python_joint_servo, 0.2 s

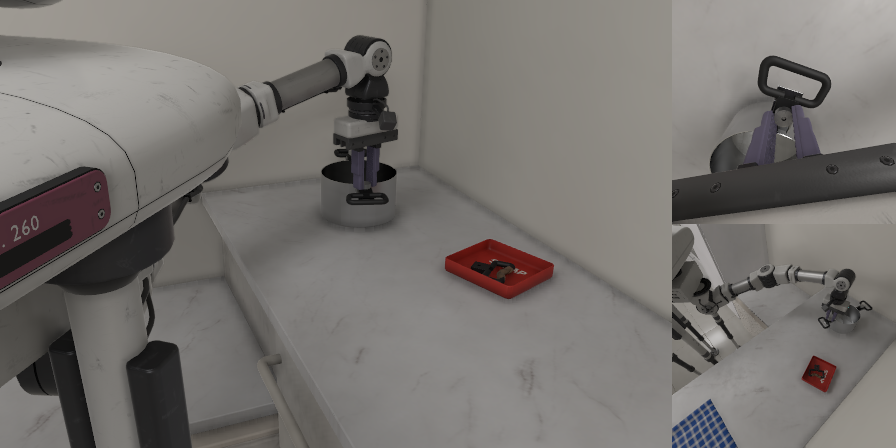R joints -17 106 86 48 81 103 91, 893 -95 108, 0 0 -100, -82 57 0, 19. Torso joints 443. Base. Camera -207 -430 518, 86 31 -40, 34 -94 0
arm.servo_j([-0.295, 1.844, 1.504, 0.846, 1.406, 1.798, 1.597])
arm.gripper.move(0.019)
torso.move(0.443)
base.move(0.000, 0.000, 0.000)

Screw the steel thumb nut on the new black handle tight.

arm.servo_j([-0.296, 1.835, 1.484, 0.846, 1.416, 1.809, 2.110])
arm.gripper.move(0.009)
